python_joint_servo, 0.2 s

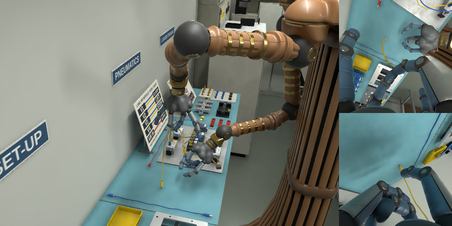R joints 0 -16 -35 100 -9 -39 0, 503 136 87, 61 41 -67, 56 38 74, 0, tips 0 29 136, 30 0 179, 0 -24 90, -30 0 179. L joints 44 102 -120 124 -96 59 -28, 537 188 354, 0 0 -100, -29 -96 1, 0, tips 0 7 163, 115 0 177, 0 -8 162, -116 0 177. Torso joints 655. Base. Camera 252 1447 1071, 22 -87 -44, -97 -26 2
right.servo_j([0.002, -0.276, -0.606, 1.739, -0.159, -0.674, 0.001])
right.gripper.move(0.000)
right.move_thumb(0.000, 0.029, 0.136)
right.move_index(0.030, 0.000, 0.179)
right.move_middle(0.000, -0.024, 0.090)
right.move_ring(-0.030, 0.000, 0.179)
left.servo_j([0.771, 1.780, -2.088, 2.161, -1.684, 1.024, -0.497])
left.gripper.move(0.000)
left.move_thumb(0.000, 0.007, 0.163)
left.move_index(0.115, 0.000, 0.177)
left.move_middle(0.000, -0.008, 0.162)
left.move_ring(-0.116, 0.000, 0.177)
torso.move(0.655)
base.move(0.000, 0.000, 0.000)

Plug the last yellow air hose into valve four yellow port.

right.servo_j([0.003, -0.263, -0.611, 1.723, -0.154, -0.663, 0.009])
right.move_thumb(0.000, 0.037, 0.119)
right.move_index(0.031, 0.000, 0.179)
right.move_middle(0.000, -0.022, 0.103)
left.servo_j([0.774, 1.781, -2.087, 2.158, -1.680, 1.024, -0.505])
left.move_thumb(0.000, -0.012, 0.143)
left.move_index(0.116, 0.000, 0.176)
left.move_middle(0.000, 0.021, 0.133)
left.move_ring(-0.116, 0.000, 0.176)
